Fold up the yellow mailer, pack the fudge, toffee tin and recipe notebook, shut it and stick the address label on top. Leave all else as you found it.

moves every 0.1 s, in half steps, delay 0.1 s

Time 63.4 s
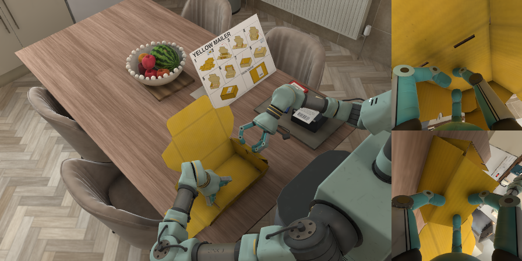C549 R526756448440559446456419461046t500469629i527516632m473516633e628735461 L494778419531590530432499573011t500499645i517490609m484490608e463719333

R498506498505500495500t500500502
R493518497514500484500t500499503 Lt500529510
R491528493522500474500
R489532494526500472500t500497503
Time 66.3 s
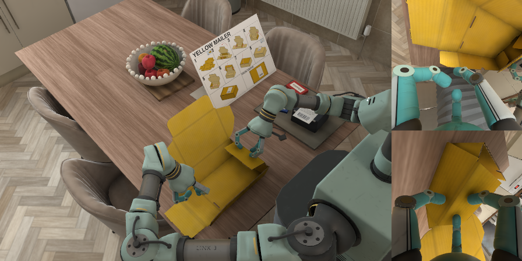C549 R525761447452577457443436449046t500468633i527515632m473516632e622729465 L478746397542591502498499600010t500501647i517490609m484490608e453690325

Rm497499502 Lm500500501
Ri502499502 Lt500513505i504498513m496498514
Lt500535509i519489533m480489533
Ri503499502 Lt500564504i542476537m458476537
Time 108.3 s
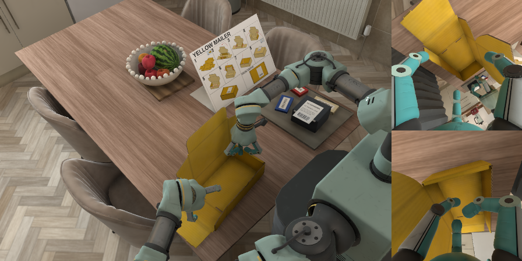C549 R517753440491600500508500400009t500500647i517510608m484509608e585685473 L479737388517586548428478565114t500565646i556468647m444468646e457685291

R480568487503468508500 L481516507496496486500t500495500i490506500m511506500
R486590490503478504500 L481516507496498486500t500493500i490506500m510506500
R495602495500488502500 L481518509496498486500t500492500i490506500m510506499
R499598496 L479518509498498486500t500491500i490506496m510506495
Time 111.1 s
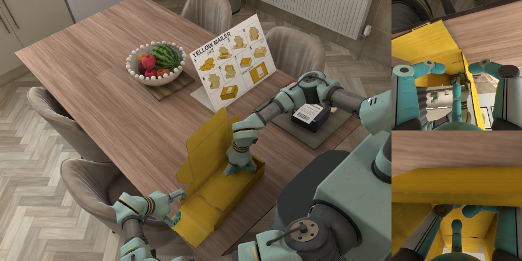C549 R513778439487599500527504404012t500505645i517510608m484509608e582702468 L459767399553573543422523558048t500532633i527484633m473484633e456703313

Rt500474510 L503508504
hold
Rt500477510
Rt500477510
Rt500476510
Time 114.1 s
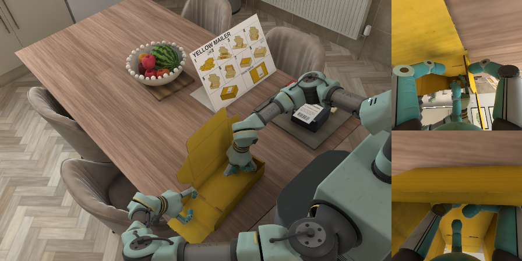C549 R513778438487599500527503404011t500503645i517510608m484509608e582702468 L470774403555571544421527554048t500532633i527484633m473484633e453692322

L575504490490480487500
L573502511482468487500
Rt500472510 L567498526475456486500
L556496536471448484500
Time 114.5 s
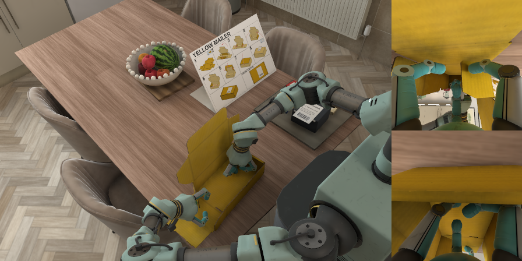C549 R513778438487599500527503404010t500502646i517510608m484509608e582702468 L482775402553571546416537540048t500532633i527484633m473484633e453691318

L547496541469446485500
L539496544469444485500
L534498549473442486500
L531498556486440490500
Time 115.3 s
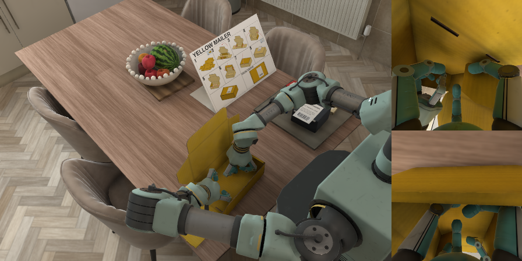C549 R513778438487599500527503404010t500501644i517510608m484509608e582702468 L494774419528574561417551477048t500532633i527484633m473484633e455675345

L500506540517466520500e511538529
L496504541518468522500
L497502531513478516500
Rt500474512 L499500518508486511500t500501501
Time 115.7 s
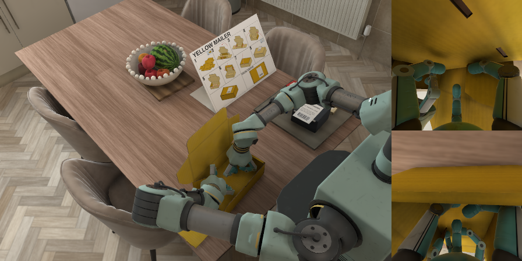C549 R513778438487599500527503404010t500501644i517510608m484509608e582702468 L493775426507569572417544465048t500532633i527484633m473484633e457681351

hold
Rt500474512
Lt500500501
hold
Rt500472511 Lt500500501
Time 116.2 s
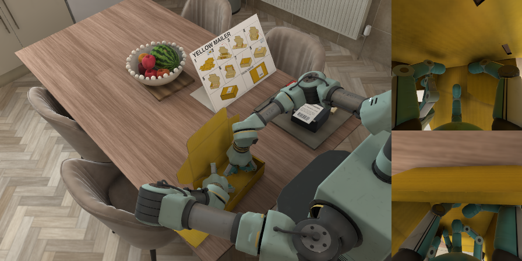C549 R513778438487599500527503404011t500502646i517510608m484509608e582702468 L493775428502568573418542463048t500533633i527484633m473484633e458683353

L498500498498502498500t500500501
Rt500471511 L499498484492514489500
L499496466485528480500
L496494448476540473500
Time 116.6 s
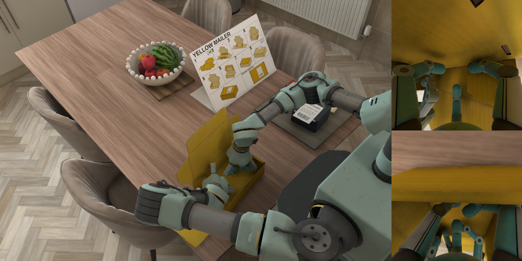C549 R513778438487599500527503404011t500502646i517510608m484509608e582702468 L493775427504569572417543464048t500532634i527484633m473484633e458682352

Rt500470511 L492494436469548472500
L483494434477558483500
Rt500470510 L475496431493566497500
L467498434511570508500t500500499
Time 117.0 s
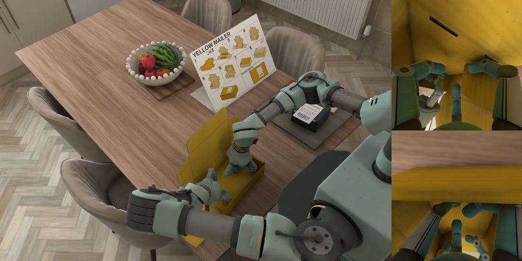C549 R513778438487599500527503404010t500502646i517510608m484509608e582702468 L493775417532576557417551479048t500532635i527484633m472484633e455676344

L462500439525570514500t500500498
L457502448533568517500
Rt500472510 L454504455535564517500
L465502469526546512500
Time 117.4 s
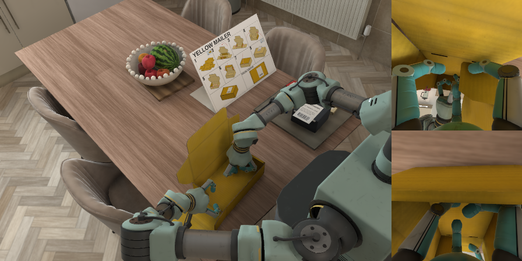C549 R513778438487599500527503404010t500501645i517510608m484509608e582702468 L487775406549573548413545521048t500532633i527484633m472484633e452683328

Rt500473511 L481500485515526506500
Rt500474511
hold
Rt500475511
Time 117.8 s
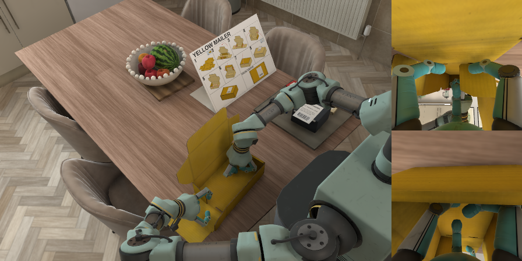C549 R513778438487599500527503404009t500500644i517510608m484509608e582702468 L483775402555570546417536543048t500532633i527484633m472484633e452688321

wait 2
Rt500476511
Le502516488
Le504532477
Rt500477511 Le506540473
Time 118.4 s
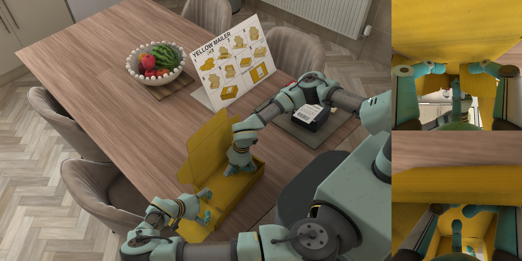C549 R513778438487599500527503404010t500501644i517510608m484509608e582702468 L483775402555570546418536543048t500532633i527484633m473484633e452688321

Le508542472
Rt500477511 Le508542476
Rt500477511 Le510544476
Rt500478511 Le512544476
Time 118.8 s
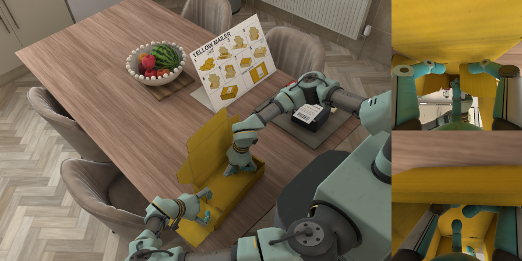C549 R513779438487599500527503404010t500501644i517510608m484509608e582702468 L483775402555570546418536543048t500532633i527484633m472484633e454695316

Le513546480
Le515546481
Rt500477512 Le516548483
Rt500476512 Le518548483
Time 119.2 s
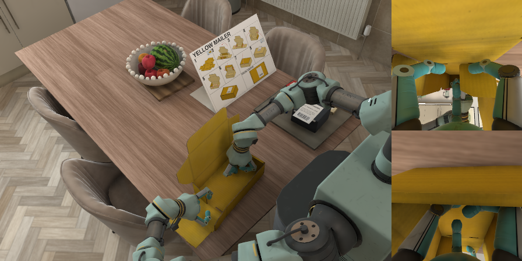C549 R513778438487599500527503404011t500502644i517510608m484509608e582702468 L483775402555570546418536543048t500532633i527484633m473484633e456703312

Le520548485
Rt500474511 Le520550489
Le523550490
Rt500474511 Le525552492
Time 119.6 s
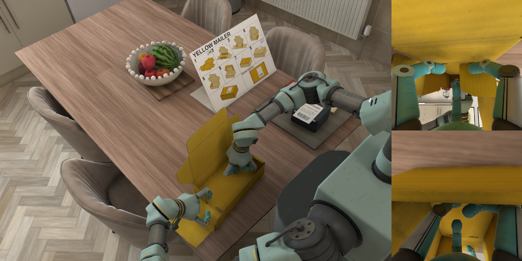C549 R513778438487599500527503404011t500503646i517510608m484509608e582702468 L483775402555570546417536543048t500532633i527484633m473484633e459711309

Rt500473511 Le525550494
Le528552496
Rt500470510 Le530554499
L500500502e533554501
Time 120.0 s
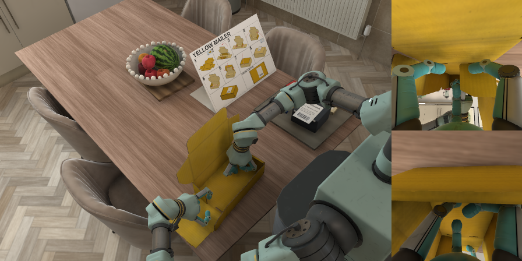C549 R513778438487599500527503404011t500503646i517510608m484509608e582702468 L483775402555570546418536543048t500532633i527484633m473484633e463720307

Rt500470510 Le533552503
Le533552507
Le536552511
L485492484500502502500e526532496
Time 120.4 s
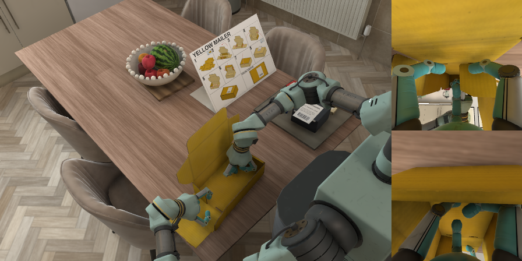C549 R513778438487599500527503404010t500501646i517510608m484509608e582702468 L483775402555570546417536543048t500532633i527484633m472484633e469729307

L456478454502506502500e504496471
L446472428505494503500
L460474415503468504500
L491486416499444506500
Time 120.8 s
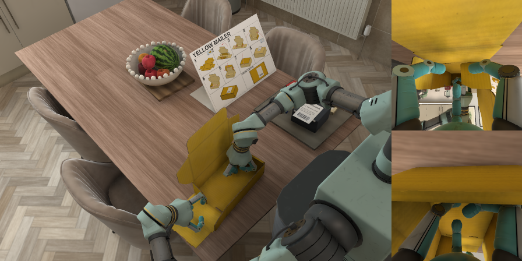C549 R513778438487599500527503404010t500502645i517510608m484509608e582702468 L476772393553570548416534543048t500532633i527484633m472484633e472731303

L511492425497428505500
Rt500472510 L522496436495424505500e573506375
L527498443497422505500
L533502452497424505500
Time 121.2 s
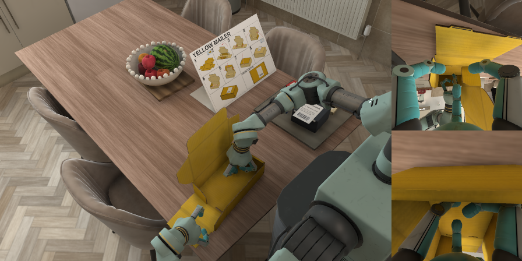C549 R513778438487599500527503404009t500500646i517510608m484509608e582702468 L477771381527573563405532504048t500532633i527484633m472484633e480730279

L541508467496428503500e599548446
Rt500474511 L550514494498444502500e593568487
L552520524498466500500e570572523
L537520545500486502500e533556545
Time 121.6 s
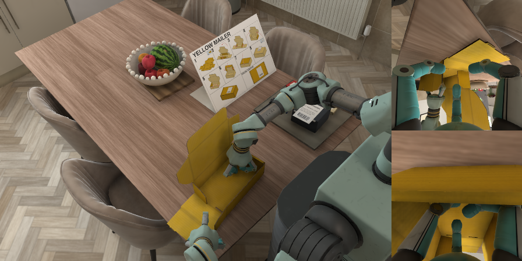C549 R513778438487599500527503404009t500500645i517510608m484509608e582702468 L484772376500574567410529467048t500532633i527484633m472484633e497737269

L510514553500502502500e499534555
Rt500475511 L485506557501516508500e470514553
L469496562504530514500e448498555
L469488562507542521500e439484548
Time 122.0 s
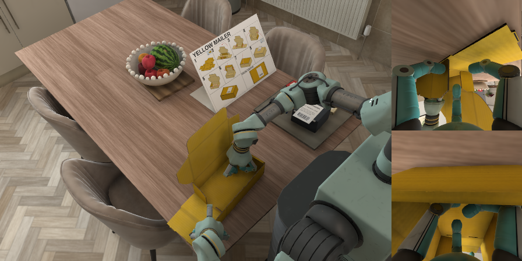C549 R513778438487599500527503404010t500501645i517510608m484509608e582702468 L485775385499574568409527469048t500532633i528484633m472484633e499744277

L480482556510550527500
L493478548513554530500
Rt500475511 L504476540515556532500
L511474533515556532500
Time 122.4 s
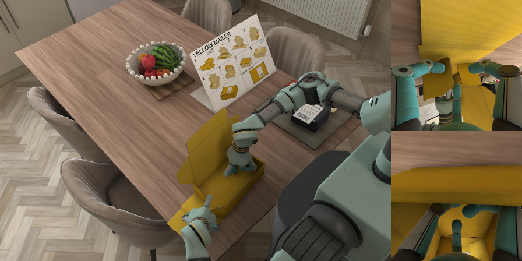C549 R513778438487599500527503404010t500501644i517510608m484509608e582702468 L482772395508570571401513499049t500532633i529484633m472484633e489741284

L515474530517556534500
Rt500475512 L518476527519554533500i498500499
L520478525521554533500
L524478527521554531500
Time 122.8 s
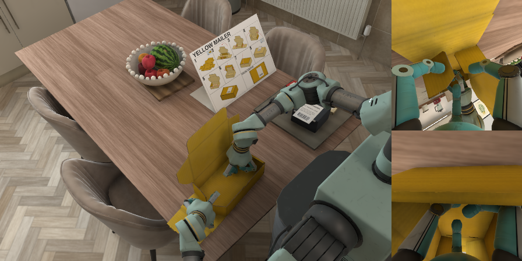C549 R513778438487599500527504404010t500502645i517510608m484509608e582702468 L485768400519565573406491532049t500532633i529484633m472484633e483737287

L527480532519556529500i498500500
L536484539517556528500
Rt500473511 L548488547514554524500
L560494547509548519500
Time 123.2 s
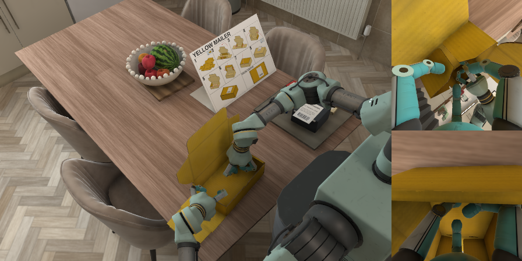C549 R513778438487599500527504404011t500502646i517510608m484509608e582702468 L491765405532562572425471559048t500532633i528484633m472484633e477734292

Rt500474510 L567498542504538514500
Rt500475509 L571502527499530508500
L571504513497524505500
Rt500473510 L557504503496518503500i499501500
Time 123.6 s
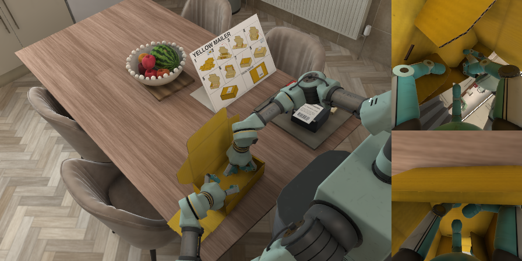C549 R513778438487599500527503404011t500502645i517510608m484509608e582702468 L502765412543563565443463573048t500532633i527484633m472484633e475735303

Rt500472511 L540502500
L520502499498506500500
L508500501
Li500499500
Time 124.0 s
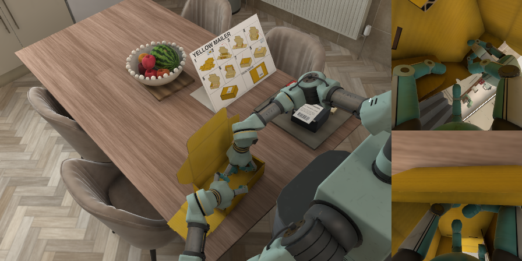C549 R513778438487599500527503404010t500501645i517510608m484509608e582702468 L509765411547564561448464578047t500532633i527485632m472484633e475736306

L500500502500500500500
hold
hold
L486496500502496500500i501499500
L460494502502488498500
